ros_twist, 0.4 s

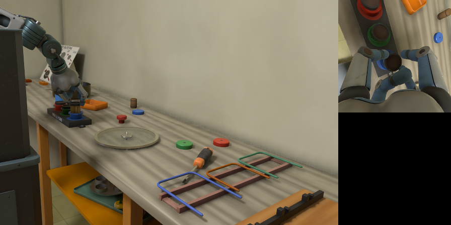R 239 -386 94, 29 -45 -85, -84 -55 0, 42, tips 0 -32 158, 33 0 157, 0 28 158, 24 0 98. Base. Camera -947 62 370, 76 -60 -24, -61 -79 4

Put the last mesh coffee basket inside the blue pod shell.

twist: {linear: {x: 0.000, y: 0.001, z: -0.054}, angular: {x: 0.00, y: 0.00, z: 0.00}}
gripper: {position: 0.027}
thumb: {thumb_x: 0.000, thumb_y: 0.000, thumb_z: 0.000}
index: {index_x: 0.000, index_y: 0.000, index_z: 0.000}
middle: {middle_x: 0.000, middle_y: 0.000, middle_z: 0.000}
ring: {ring_x: 0.000, ring_y: 0.000, ring_z: 0.000}
cmd_vel: {linear: {x: 0.000, y: 0.000}, angular: {z: 0.000}}
